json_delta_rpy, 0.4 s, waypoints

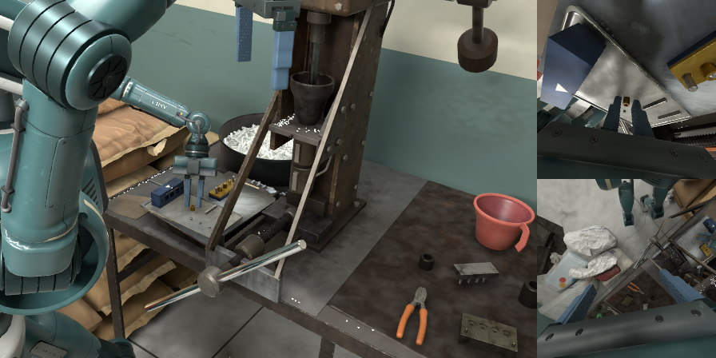R 358 -213 596, 0 0 -100, 0 100 0, 110. L 409 286 69, -21 -41 -89, 89 -45 0, 19. Base. Camera 87 -818 800, 38 78 -49, 91 -41 6

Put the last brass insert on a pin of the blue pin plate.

{"right": {"position": {"x": -0.2, "y": -0.2, "z": 0.1}}, "left": {"position": {"x": -2.5, "y": -3.0, "z": 4.0}, "rotation": {"roll": 24.6, "pitch": -12.0, "yaw": -2.8}}, "base": {"forward": -0.3, "left": -0.2, "turn_left": 0.0}}
